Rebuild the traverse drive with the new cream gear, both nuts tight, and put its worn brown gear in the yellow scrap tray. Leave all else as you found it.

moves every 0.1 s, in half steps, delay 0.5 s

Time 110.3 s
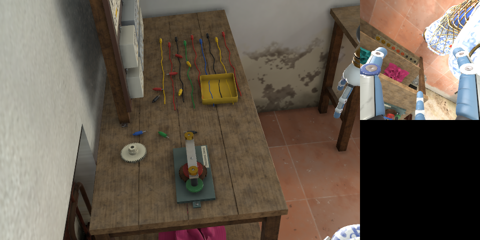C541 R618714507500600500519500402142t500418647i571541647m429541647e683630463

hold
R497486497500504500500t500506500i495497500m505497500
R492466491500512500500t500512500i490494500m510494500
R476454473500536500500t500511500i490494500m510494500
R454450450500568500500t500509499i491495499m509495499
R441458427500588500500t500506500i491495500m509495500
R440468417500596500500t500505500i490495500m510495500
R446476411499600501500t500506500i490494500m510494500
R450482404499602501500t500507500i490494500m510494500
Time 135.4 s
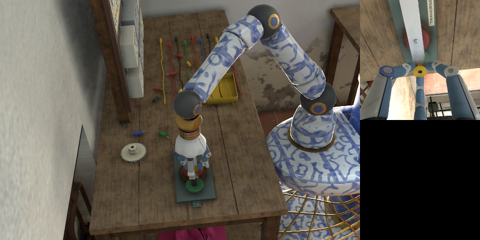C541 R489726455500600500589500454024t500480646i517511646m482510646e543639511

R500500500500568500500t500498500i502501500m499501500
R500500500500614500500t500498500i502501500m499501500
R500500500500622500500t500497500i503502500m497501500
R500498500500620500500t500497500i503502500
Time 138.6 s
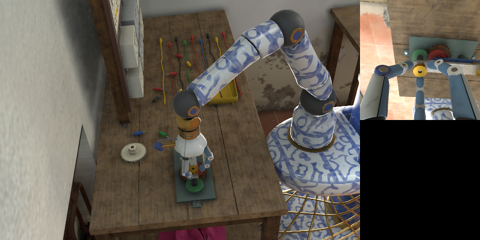C541 R489726455500600499546501589035t500475646i522513646m478513646e556634492

R500500500500450500500t500509496i488493493m513493493
R500500500500404500500t500506497i492495496m509495496
R500498500500384500500
R500498500500380500500t500507497i491494496m511495495
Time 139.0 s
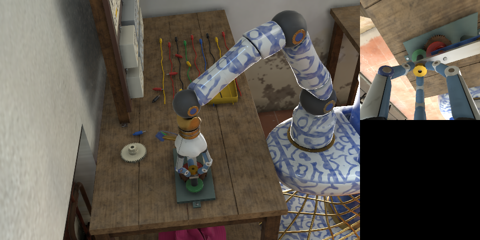C541 R489726455500600499572501570027t500479646i518511647m481511647e557634491

R500498500499378501500t500508496i490493495m512494494
R501500501499378501500i489493494
R501498501500380500500m513494494
R499498501500380500500m512494494
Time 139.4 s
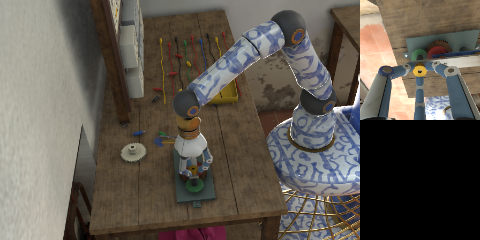C541 R489726455500600499543500590025t500480646i517510646m482510646e556634491

R499498501500380500500
R500498500500378500500e486502521
R500500500500378500500
R500498503500380500500
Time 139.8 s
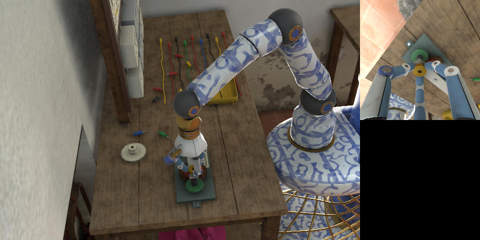C541 R489726455500600499457501590024t500480646i517510646m482510646e555634494

R500498503500378500500
R499500501500378500500
R499498501500378500500
R500498500500380500500
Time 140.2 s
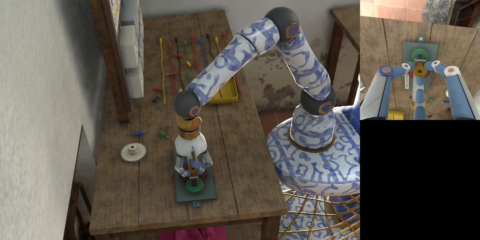C541 R489726455500600500403500523024t500479645i517510646m483510646e553634498

R499500501500378500500
R499500501500378500500e482510525
R499498501500378500500
R499498501500380500500
